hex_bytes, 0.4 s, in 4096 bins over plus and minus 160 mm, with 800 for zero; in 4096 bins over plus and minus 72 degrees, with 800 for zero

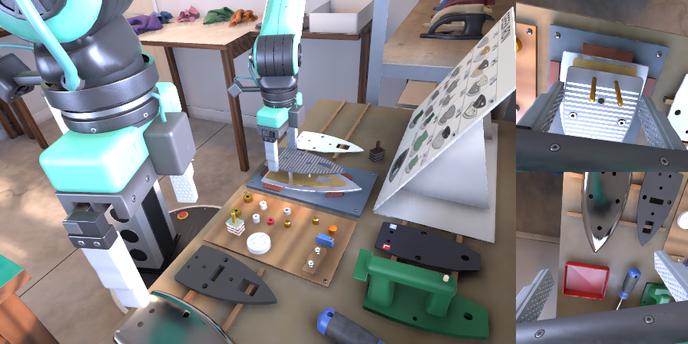R -109 213 214, 0 100 0, 17 0 99, 110. L 11 397 609, -1 100 0, 49 1 87, 80. Base. Camera 1254, -6 58 81, 99 11 0

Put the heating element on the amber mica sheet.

8008008008008008000008018048DD7FF80380E511800800800
